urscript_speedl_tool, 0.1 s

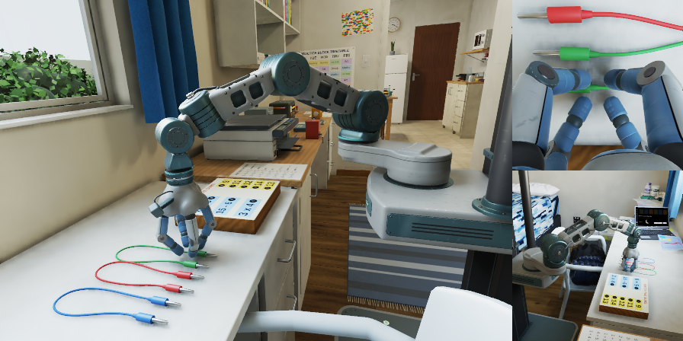R -176 364 605, 0 100 0, -47 0 88, 28, tips 0 -23 157, 23 0 157, 0 24 158, -23 0 157. Base. Camera 1140, -2 30 95, 100 5 0

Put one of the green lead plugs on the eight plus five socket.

speedl(in_tool([0.000, 0.000, 0.014, 0.00, 0.00, 0.00]), a=5)
rq_move(211)
set_thumb([0.000, 0.000, 0.000])
set_index([0.000, 0.000, 0.000])
set_middle([0.000, 0.000, 0.000])
set_ring([0.000, 0.000, 0.000])
set_base([0.000, 0.000, 0.00])
